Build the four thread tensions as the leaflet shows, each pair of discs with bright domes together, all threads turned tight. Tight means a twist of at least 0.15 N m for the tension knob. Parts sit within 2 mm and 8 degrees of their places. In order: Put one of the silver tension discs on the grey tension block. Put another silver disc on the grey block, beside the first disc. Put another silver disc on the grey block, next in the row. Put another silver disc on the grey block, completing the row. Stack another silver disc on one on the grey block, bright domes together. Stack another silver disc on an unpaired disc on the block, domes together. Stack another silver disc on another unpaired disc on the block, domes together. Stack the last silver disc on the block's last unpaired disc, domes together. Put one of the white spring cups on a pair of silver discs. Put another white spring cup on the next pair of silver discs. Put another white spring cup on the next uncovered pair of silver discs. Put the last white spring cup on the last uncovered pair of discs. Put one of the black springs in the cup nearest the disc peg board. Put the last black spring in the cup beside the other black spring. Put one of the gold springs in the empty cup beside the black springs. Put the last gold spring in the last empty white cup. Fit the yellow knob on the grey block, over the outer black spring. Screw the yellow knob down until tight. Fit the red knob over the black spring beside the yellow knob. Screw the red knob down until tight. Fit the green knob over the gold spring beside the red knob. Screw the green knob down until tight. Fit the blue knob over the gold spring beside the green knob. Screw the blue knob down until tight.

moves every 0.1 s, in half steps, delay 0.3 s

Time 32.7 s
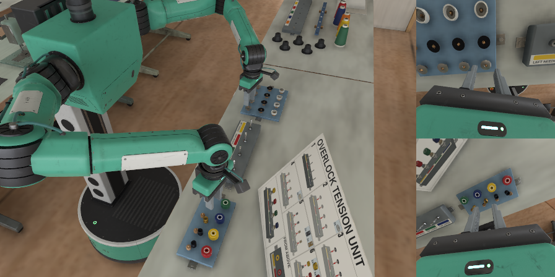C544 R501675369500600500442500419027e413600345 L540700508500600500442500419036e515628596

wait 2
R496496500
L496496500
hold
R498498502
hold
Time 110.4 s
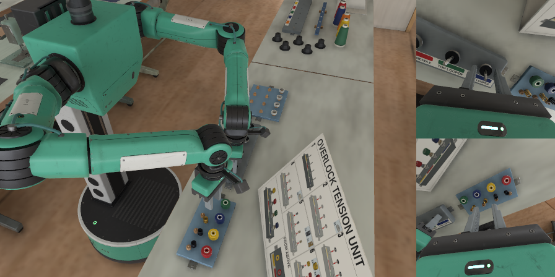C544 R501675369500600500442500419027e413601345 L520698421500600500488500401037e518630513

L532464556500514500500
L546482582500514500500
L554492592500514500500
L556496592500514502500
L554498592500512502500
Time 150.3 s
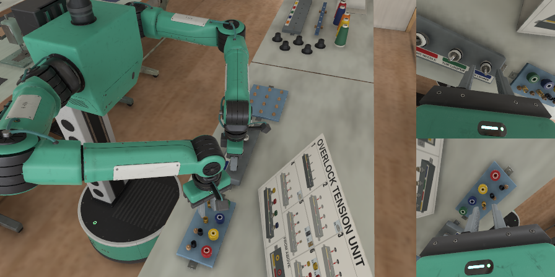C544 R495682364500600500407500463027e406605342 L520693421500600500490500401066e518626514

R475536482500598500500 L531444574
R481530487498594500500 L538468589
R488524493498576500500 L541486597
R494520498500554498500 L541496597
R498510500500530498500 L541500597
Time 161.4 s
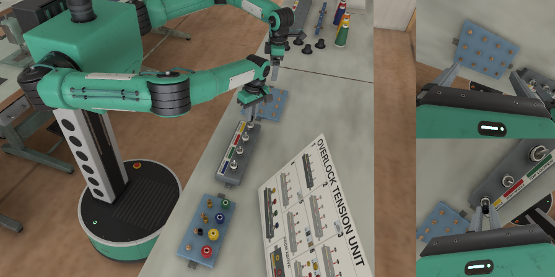C544 R537692472500600500417500444015e474614406 L564672522500600500490500401110e513619600

R496510498
R496508498
R498508498
hold
hold
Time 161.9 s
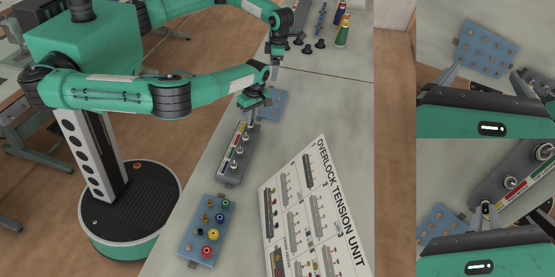C544 R537696472500600500417500444015e474617407 L564672522500600500490500401110e513619600

hold
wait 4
R498498498500500500512
hold
R496498500
hold
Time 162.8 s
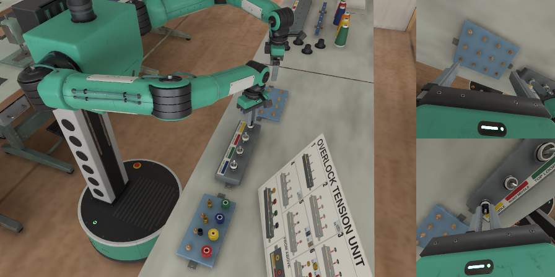C544 R537696472500600500417500444021e475617407 L564672522500600500490500401110e513619600

R496494500
R498474500500498500500
R496454496500496500500
R486450473500494500500
R474460448500492500500
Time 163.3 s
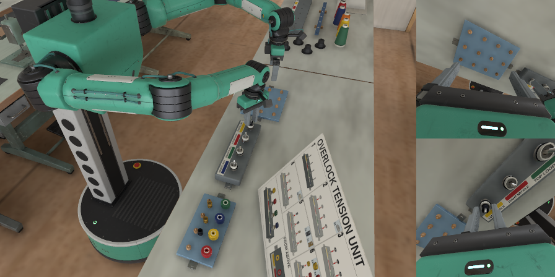C544 R537694472500600500418500443027e474616407 L564673522500600500490500401110e513619600

R464476419500492500500
R457490403500492500500e460484417
R453496396500492500500
R451498398500490500500
R451500398500490500500
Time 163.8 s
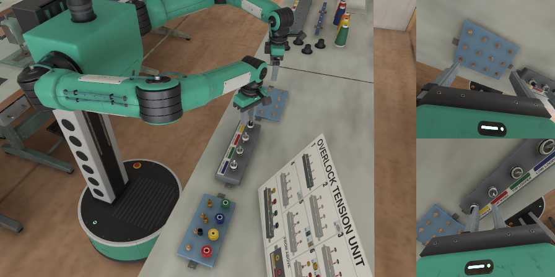C544 R531686456500600500422500438027e467609391 L564672522500600500490500401110e513618600

R453498396500492502500
R453498394500492502500e439498429
R451500396500492502500e435496433
R451502398500492500500
R453504396498492500500
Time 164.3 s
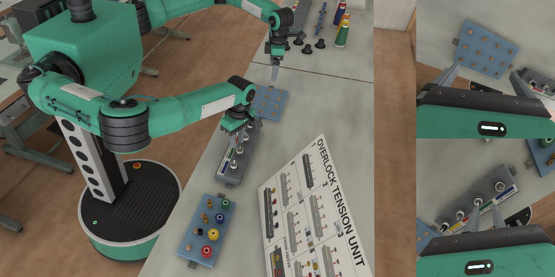C544 R519686429500600500427500431027e451608368 L564673522500600500490500401110e513619600

R453510396498492500500
R453514398500492502500
R451516398500492502500e429512455
R451514396500492500500e431510461
R453514398500492500500e432514465
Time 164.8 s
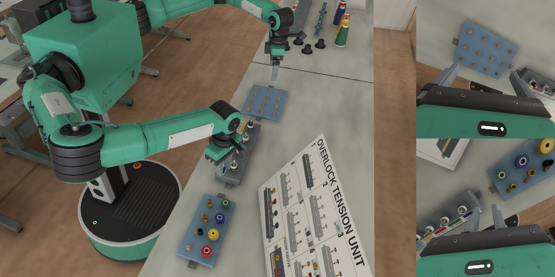C544 R507688401500600500433500426027e431610351 L564672522500600500490500401110e513619600

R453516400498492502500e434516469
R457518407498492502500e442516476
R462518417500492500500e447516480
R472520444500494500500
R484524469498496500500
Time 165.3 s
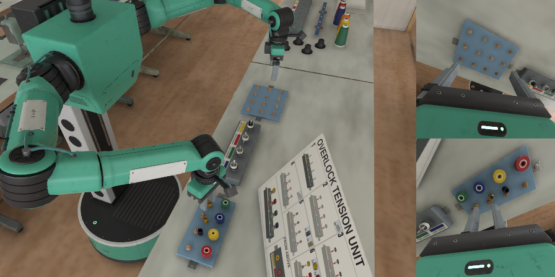C544 R495693374500600500439500421027e411613341 L564672522500600500490500401110e513618600

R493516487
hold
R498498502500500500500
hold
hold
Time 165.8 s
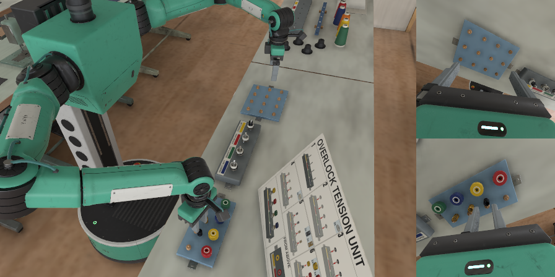C544 R491698365500600500442500419027e405616339 L564672522500600500490500401110e513618600

R496498500500508500500
R492498495500516500500
R490498493500526500500
R489498491500534500500
R487498491500536500500
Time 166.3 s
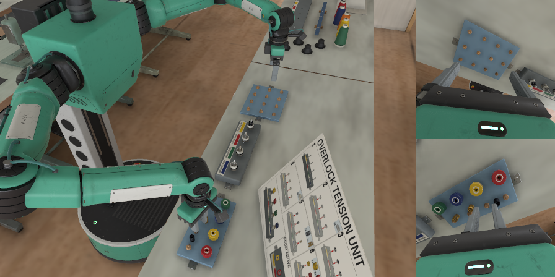C544 R491698365500600500437500422027e405616339 L564672522500600500490500401110e513618600

R487498491500536498500
R487498491500536498500
R487498491500538500500e496496500
R488500493500538500500
R492498495500536500500
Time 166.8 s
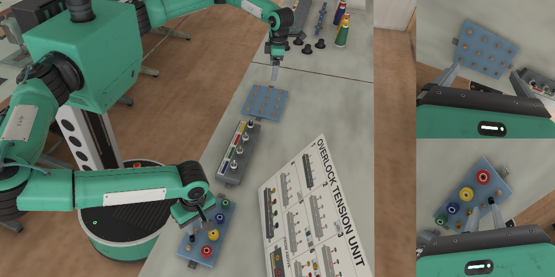C544 R488698362500600500415500447027e401617338 L564672522500600500490500401110e513618600

R492498495500528500500
R492498495500520500500
R494498498500510500500
hold
hold
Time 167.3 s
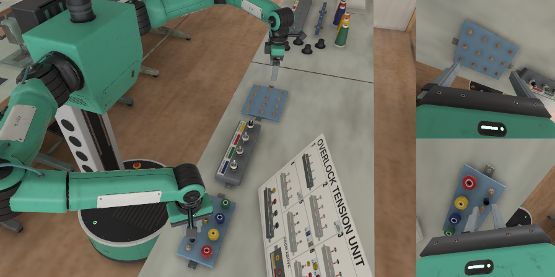C544 R486698361500600500404500474027e399616338 L564672522500600500490500401110e513619600

hold
hold
R500498502
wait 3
R498514500
R496528500
R496534500
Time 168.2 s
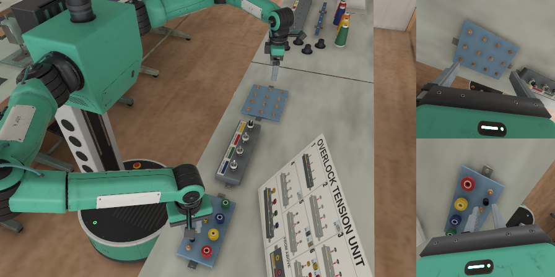C544 R486698361500600500403500475027e399616338 L564672522500600500490500401110e513619600

R498528500
R498524500
R498520502
R498510502
hold
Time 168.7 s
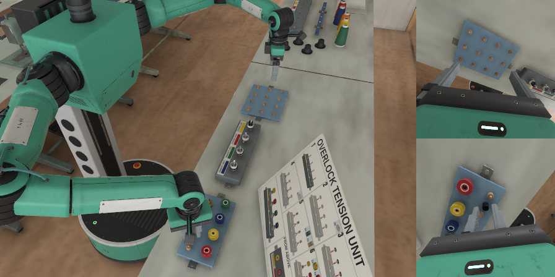C544 R486705360500600500403500475027e400619338 L564672522500600500490500401110e513619600

hold
R498498502498500500496
hold
R498498500500500500496
R498498500
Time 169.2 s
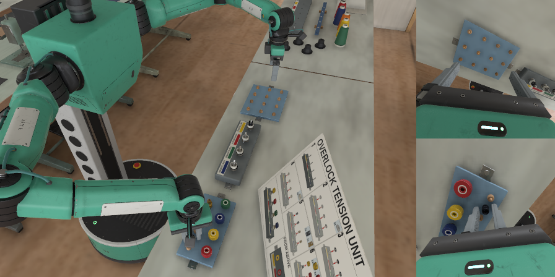C544 R486707360500600500403500475025e401620338 L564672522500600500490500401110e513619600

R498498500500500500496
hold
R498498502500500500496
hold
hold
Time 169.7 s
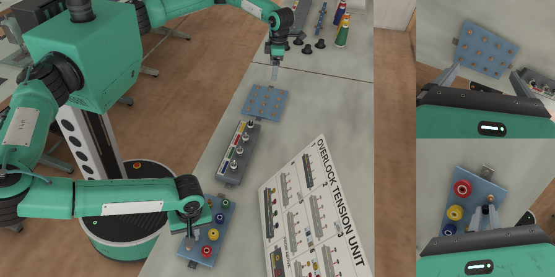C544 R486707360500600500403500475015e401620338 L564672522500600500490500401110e513619600

hold
R500472500e504484502
R500442504500498500500
R505414514500494500500
R512404529500492500500
R524416554500492500500
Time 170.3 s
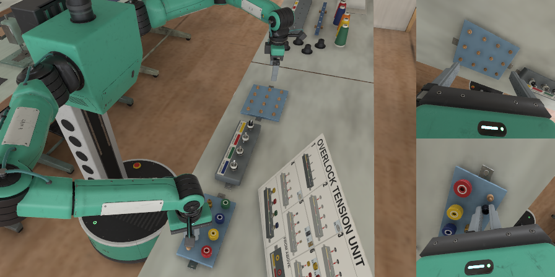C544 R486703360500600500403500475015e400617338 L564672522500600500490500401110e513619600

R537440577500492500500e555468518
R544468591500492500500e574474525
R547486600500490500500e582482530
R547496602500490500500e586490534
R547498602502492498500e585492538
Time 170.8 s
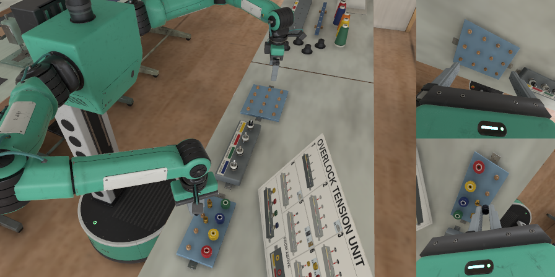C544 R492684373500600500405500468015e409609341 L564672522500600500490500401110e513618600

R547500602502492498500
R547498600500492498500
R547498600500492500500
R547498602500492500500e584500560
R547498602500492498500e580498564
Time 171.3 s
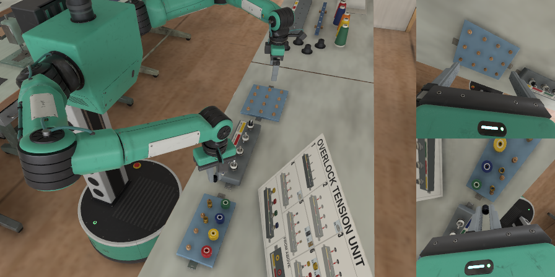C544 R505683401500600500408500460015e431607352 L564672522500600500490500401110e513618600

R545498599500492498500e575500568
R545498599502490498500e573504571
R545498599502490500500
R545498597500492498500
R543500593500492498500
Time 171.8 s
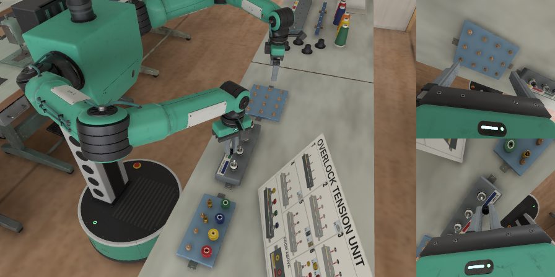C544 R518683428499600499412499453015e452606370 L564673522500600500490500401110e513618600

R536502581500492498500
R527506564500492500500
R513514537502494500500
R503520514502496498500
R500514500
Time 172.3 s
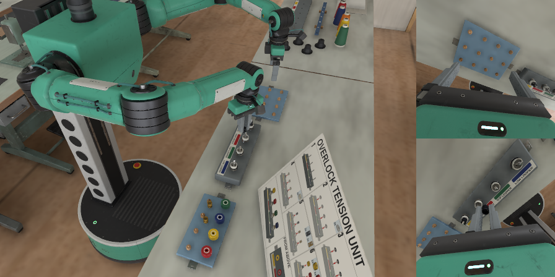C544 R529684453500600499416499446015e466609389 L564673523500600500490500401110e513618600

R498504498
hold
hold
hold
hold
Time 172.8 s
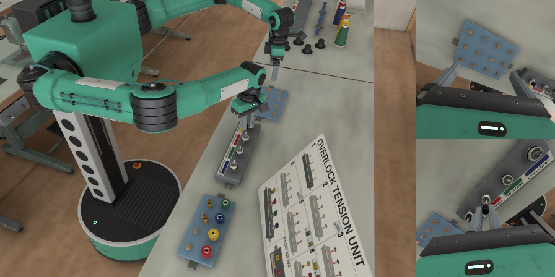C544 R531687456500600500417500444015e467611391 L564672522500600500490500401110e513618600

R496498496
hold
hold
hold
R496504496
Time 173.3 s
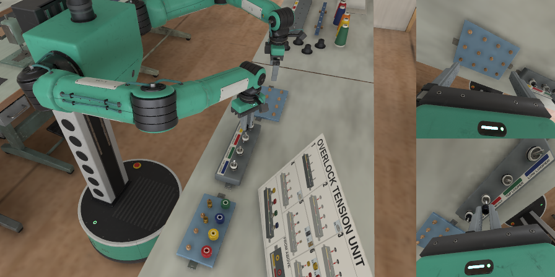C544 R531687456500600500417500444015e467611390 L564672522500600500490500401110e513618600

R496510496
R496510496
R496508498
R496508500
R498508500
R498510500
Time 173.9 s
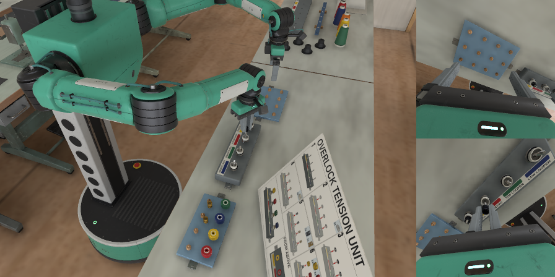C544 R531689455500600500417500444015e467613390 L564673522500600500490500401110e513618600

R496514500
R496516498
R498516498
R498514498
R498510500
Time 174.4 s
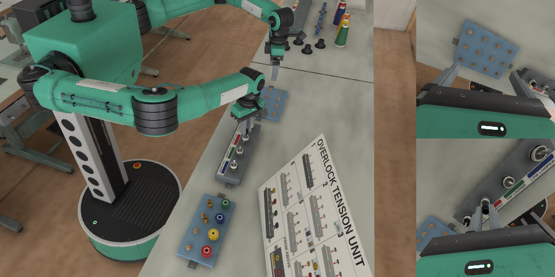C544 R531693455500600500417500444015e468615390 L564673522500600500490500401110e513618600

R498508500e504504506
R496506500e504502506
R496502500
R496500500500498500500
hold
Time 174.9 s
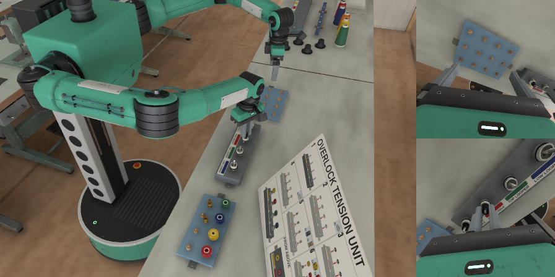C544 R531697455500600500417500444015e468616391 L564673522500600500490500401110e513618600

R498498498
hold
R498498500
hold
R498498500
R498498500500500500512
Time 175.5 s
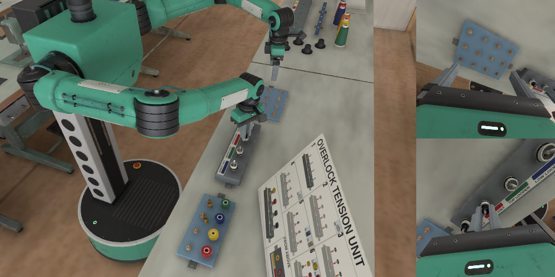C544 R531697455500600500418500443015e468616391 L564672522500600500490500401110e513618600

hold
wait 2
R498494498
R496474498500504500500
R494454496500508500500
R487450481500510500500
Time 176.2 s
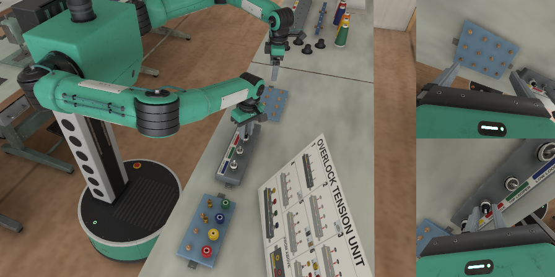C544 R531697455500600500418500443027e468616391 L564672522500600500490500401110e513618600

R477458458500512500500
R465474431500514500500
R456488411500514500500
R451498402500514500500e443490426
R451498402500514500500e441492430
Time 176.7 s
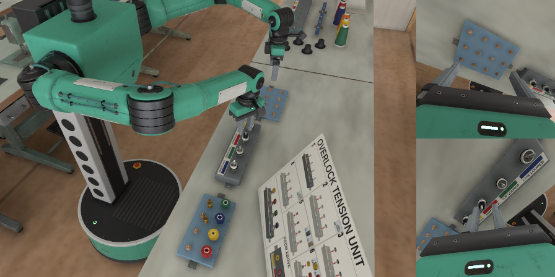C544 R528687449500600500413500450027e462610383 L564673523500600500490500401110e513618600

R451498404500516500500e439496433
R451500404500516500500e436500437
R451506404500514500500e434502441
R451512404500514500500
R451520404500514502500
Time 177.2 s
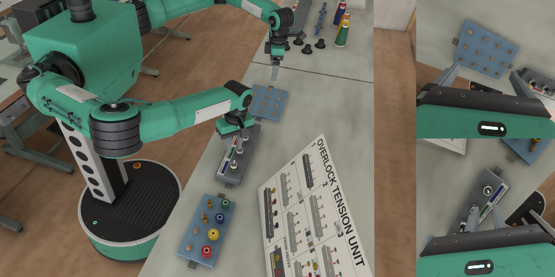C544 R516686424500600500407500463027e445607363 L564672522500600500490500401110e513619600

R451526406500514502500
R456526415498514500500
R461526427498514500500e450512470
R474526450500512500500
R486526473500508500500
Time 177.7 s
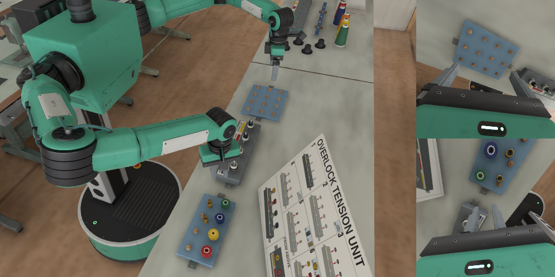C544 R503692398500600500403500476027e426611348 L564672522500600500490500401110e513619600

R493518489
hold
hold
hold
hold
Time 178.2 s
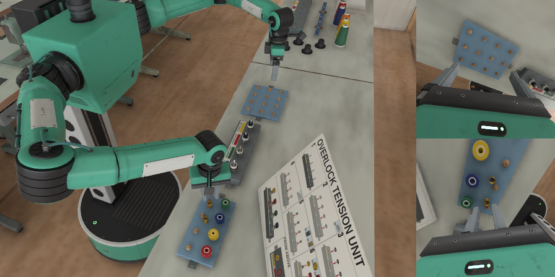C544 R499698388500600500401500483027e421613346 L564672522500600500490500401110e513618600

hold
R500498504
hold
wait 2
R494514498
R490528495
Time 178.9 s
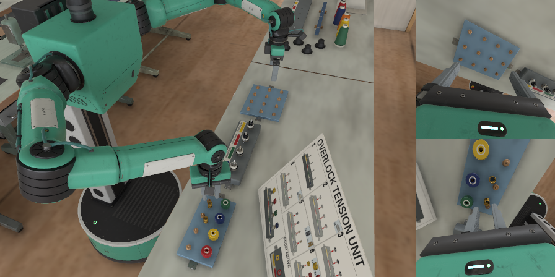C544 R499698389500600500401500483027e421613346 L564672522500600500490500401110e513618600

R492532497
R496528500
R498526500
R498520500
R498512500
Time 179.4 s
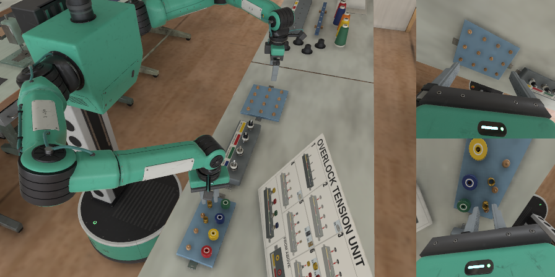C544 R498703389500600500401500483027e422616345 L564672522500600500490500401110e513618600

hold
hold
R496498502500500500496
hold
R498498500500500500496
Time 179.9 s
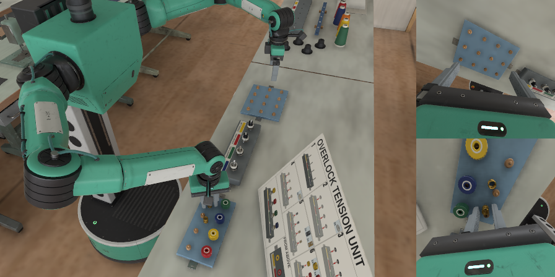C544 R498707388500600500401500483027e422618346 L564672522500600500490500401110e513618600

hold
R498498500500500500496
hold
R498498500500500500496
hold
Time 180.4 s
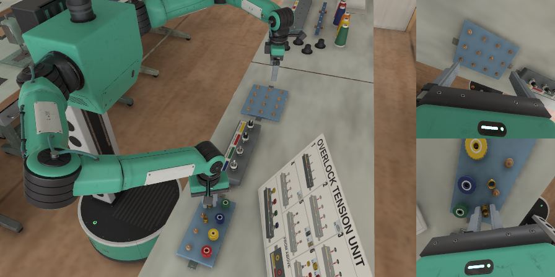C544 R498707388500600500401500483015e422618346 L564672522500600500490500401110e513618600

hold
R498498502
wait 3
R498472500500498500500
R500442502500494500500e496472502
R505416512500488500500e502462506
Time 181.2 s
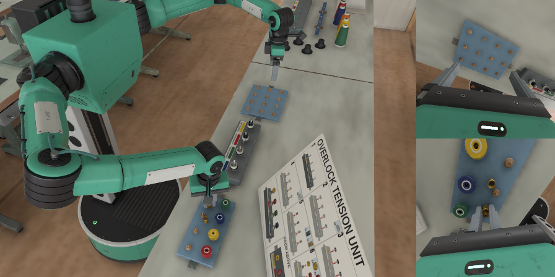C544 R498707389500600500401500483015e422618346 L564672522500600500490500401110e513618600

R512406527500484500500e511456513
R526418552500484500500e536466525
R539440575500484500500e558472536
R548468590500484500500
R551486594500484500500
